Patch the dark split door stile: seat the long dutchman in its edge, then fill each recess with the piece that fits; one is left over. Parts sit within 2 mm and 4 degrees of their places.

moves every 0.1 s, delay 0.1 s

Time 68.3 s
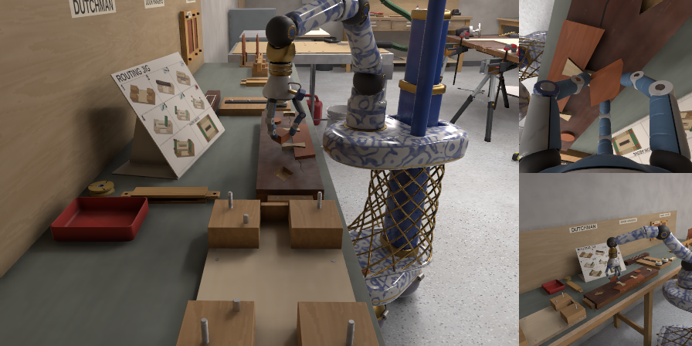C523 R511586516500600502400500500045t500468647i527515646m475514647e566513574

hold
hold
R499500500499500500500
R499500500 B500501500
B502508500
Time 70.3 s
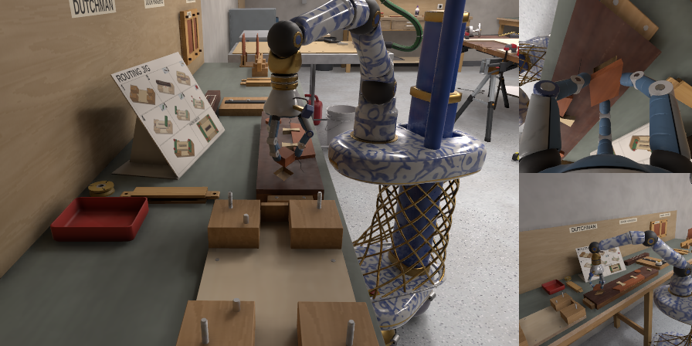C523 R512586480500600500400500501045t500468647i527515646m475514647e566515540

R499510504501501500500
R499512504
R500511502
R500507501
R500503501
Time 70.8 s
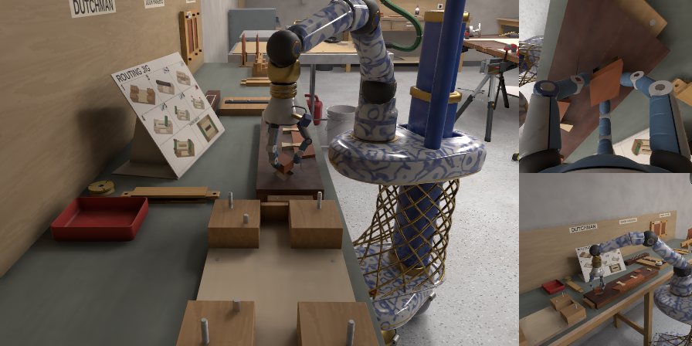C523 R511591481500600501400500502045t500468647i527515646m475514647e565516540

hold
R500500500
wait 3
R500501500
R500503500
R500504500501500499500
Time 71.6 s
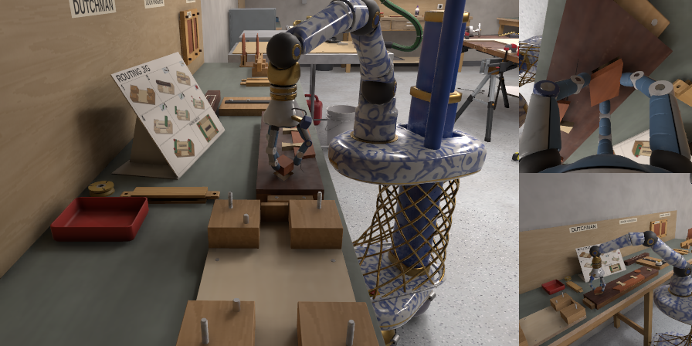C523 R511592481500600501400500502045t500468647i527515646m475514647e565516540

R500503500
R500503500
R500504501i494492497m504493497
R500504501
R500504500
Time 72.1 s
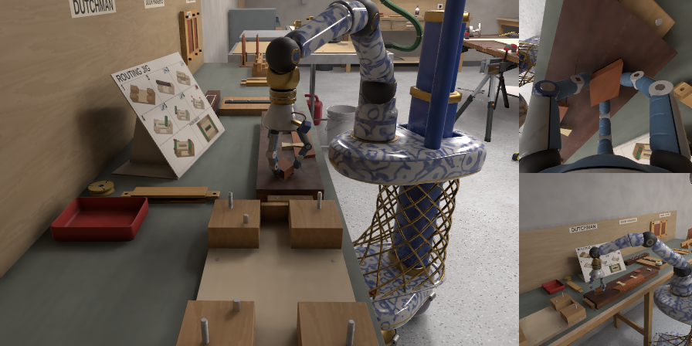C523 R511594481501600502400501502045t500468647i527515646m475513646e565517539

R500503500
R500503500
R500504501
R500504501t500508497i496494498m503495499
Rt500503499i498498499m501498499
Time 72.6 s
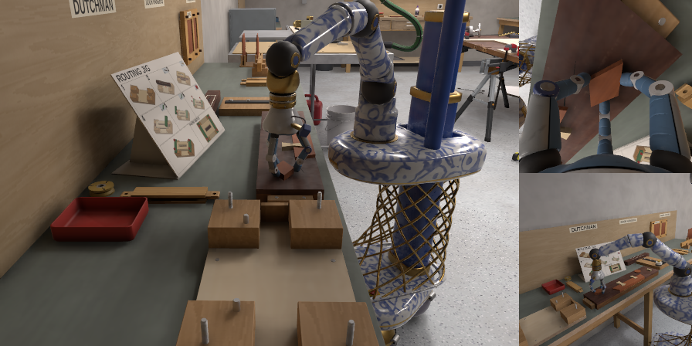C523 R511597481501600502400501502045t500467647i527515646m475513646e565517539

Rt500499500i500501500m499500500
Rt500499500i501501500m499501500
Rt500498500i502501500m498501500
Rt500498500i502501500m497501500
Ri502501500
hold
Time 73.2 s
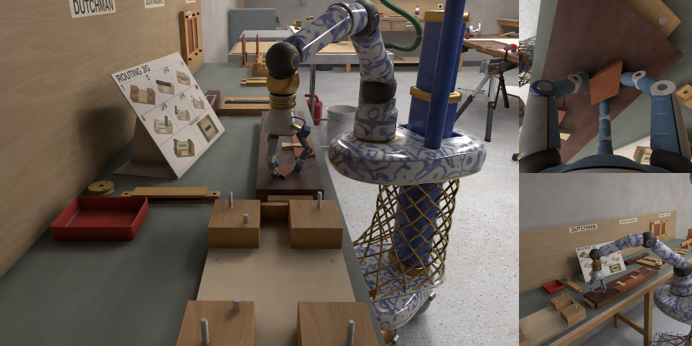C523 R511597482501600502400501502052t500464647i529517646m471515646e565517539

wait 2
R500493500
R500486500t500498500i503501500m498502500
R500477500t500492500i508504500m492506500
R500468500499500500500t500487500i512507501m487509501
R500457500t500484500i515509501m484510501
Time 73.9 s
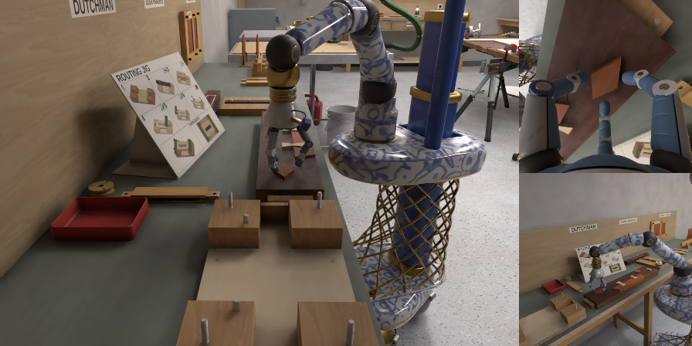C523 R511591481501600502400501502058t500461647i532518646m469517646e565516540

R500451500t500483500i516510500m483510500
R500452500t500482500i517510500m483510500
R500456500500500501500t500484500i517510500m483510500
R500467500t500483500i517510500m484510500
R500478500t500484499i515509499m485509499
